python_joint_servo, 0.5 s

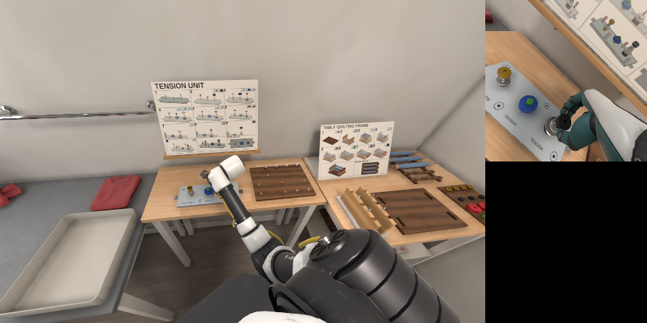R joints 17 6 101 -6 -82 19, 520 -295 886, 1 1 -100, 94 -34 0, 24, tips 15 26 124, 24 66 125, 7 66 125, -10 40 60, -21 40 54. Torso joints 375. Base. Head -37 41. Camera 69 -54 1483, 59 -45 -67, -60 -80 1
arm.servo_j([0.305, 0.104, 1.764, -0.104, -1.431, 0.334])
arm.gripper.move(0.024)
arm.move_thumb(0.015, 0.026, 0.124)
arm.move_index(0.024, 0.066, 0.125)
arm.move_middle(0.007, 0.066, 0.125)
arm.move_ring(-0.010, 0.040, 0.060)
arm.move_little(-0.021, 0.040, 0.054)
torso.move(0.375)
base.move(0.000, 0.000, 0.000)
head.move(-0.642, 0.719)

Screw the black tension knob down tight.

arm.servo_j([0.492, -0.087, 1.403, -0.713, -1.679, 1.209])
arm.gripper.move(0.010)
arm.move_thumb(0.017, 0.042, 0.119)
arm.move_index(0.023, 0.058, 0.123)
arm.move_middle(0.006, 0.057, 0.122)
arm.move_ring(-0.009, 0.040, 0.058)
arm.move_little(-0.021, 0.041, 0.052)
